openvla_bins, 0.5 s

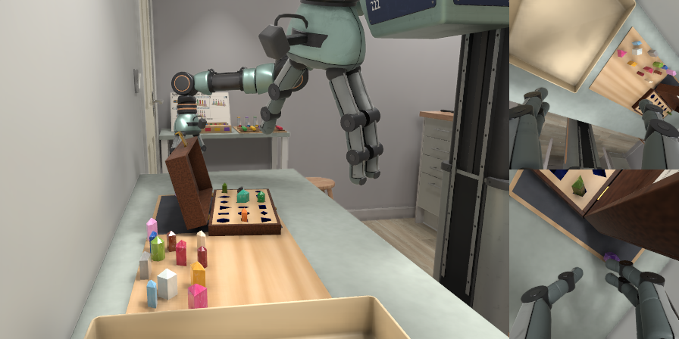R -196 -19 1243, 4 100 8, -67 9 -73, 32, tips 0 -25 145, 12 24 147, -12 24 147. L 64 -30 464, -4 89 46, -64 -38 67, 126, tips 0 75 145, 12 -74 147, -12 -74 147. Base. Camera 348, 0 -98 -21

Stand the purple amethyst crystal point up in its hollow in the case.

105 133 117 124 53 126 64 128 128 128 128 128 128 128 128 128 128 128 128 128 128 128 255 128 128 128 128 128 128 128 128 128 128 128 128
